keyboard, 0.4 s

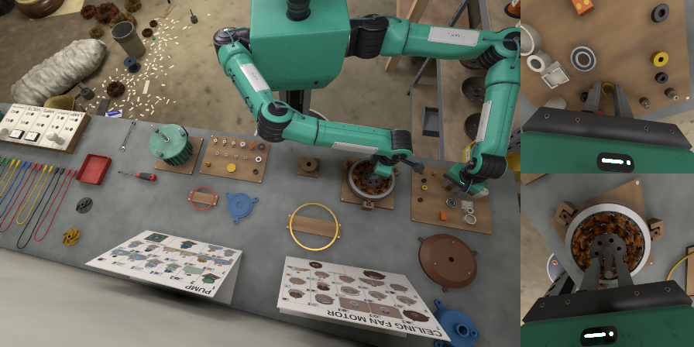R 326 918 365, -1 100 0, -38 -1 -93, 26. L 615 1009 323, 0 100 0, -67 0 74, 22. Base. Camera 1810, -11 92 38, 99 12 0

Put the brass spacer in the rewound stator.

R> r22 L> d1 r3 x22
